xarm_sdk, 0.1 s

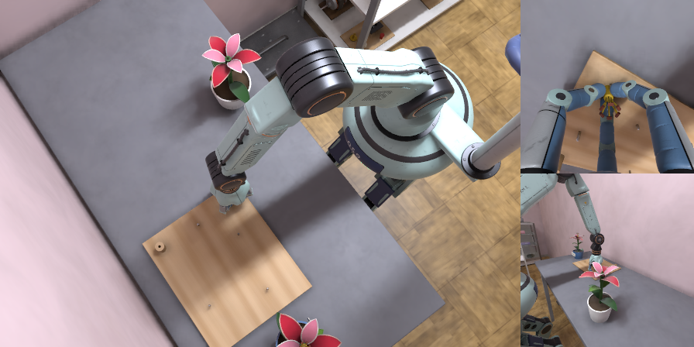R 409 -110 827, 0 0 -100, 2 100 0, 8, tips 0 -11 145, 11 6 145, -11 6 145. Base. Camera 550 203 2160, -17 -23 -96, -79 61 0
arm.set_servo_cartesian([408.7, -110.1, 826.9, -179.9, 0.2, 178.7])
arm.set_gripper_position(47)
arm.move_thumb(0.0, -11.0, 145.5)
arm.move_index(11.2, 6.2, 145.0)
arm.move_middle(-10.6, 5.6, 144.9)
base.move(0.0, 0.0, 0.0)

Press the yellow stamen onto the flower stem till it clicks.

arm.set_gripper_position(0)
arm.move_thumb(0.0, -7.0, 143.3)
arm.move_index(6.4, 3.5, 142.3)
arm.move_middle(-5.9, 3.0, 142.3)
